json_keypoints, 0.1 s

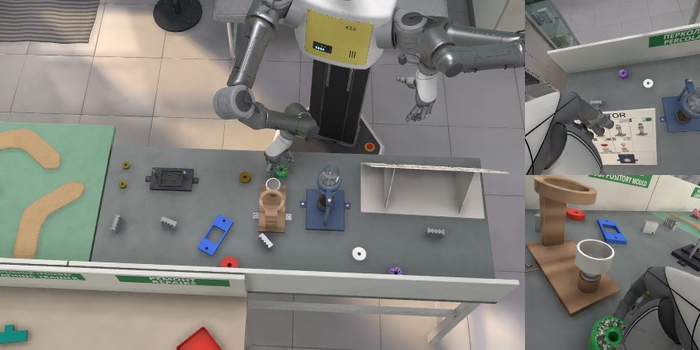R 448 -91 817, 22 23 -95, 73 -68 0, 27, tips 14 19 124, 17 79 123, 7 47 74, -11 43 66. L 339 260 1293, -26 -42 -87, -67 -57 48, 104, tips 9 10 133, 25 -112 135, 6 -113 135, -11 -113 131. Base. Camera 1432 208 2812, -42 -16 -89, -31 95 -2
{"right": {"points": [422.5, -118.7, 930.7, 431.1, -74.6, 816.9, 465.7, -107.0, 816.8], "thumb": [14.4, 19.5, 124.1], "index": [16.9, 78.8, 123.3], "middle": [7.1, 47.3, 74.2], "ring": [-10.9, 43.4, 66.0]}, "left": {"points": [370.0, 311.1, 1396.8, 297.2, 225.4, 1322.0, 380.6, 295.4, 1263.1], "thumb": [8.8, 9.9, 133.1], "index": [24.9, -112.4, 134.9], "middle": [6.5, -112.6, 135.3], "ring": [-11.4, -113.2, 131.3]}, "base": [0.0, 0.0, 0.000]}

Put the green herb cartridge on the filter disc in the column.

{"right": {"points": [422.0, -117.9, 940.1, 436.1, -79.0, 826.3, 459.9, -101.3, 826.3], "thumb": [14.2, 26.5, 122.9], "index": [17.9, 71.7, 121.8], "middle": [7.1, 47.3, 72.1], "ring": [-10.9, 43.9, 63.9]}, "left": {"points": [369.7, 311.3, 1396.9, 297.0, 225.7, 1322.0, 380.4, 295.6, 1263.2], "index": [24.9, -112.5, 134.8], "middle": [6.5, -112.5, 135.3]}}
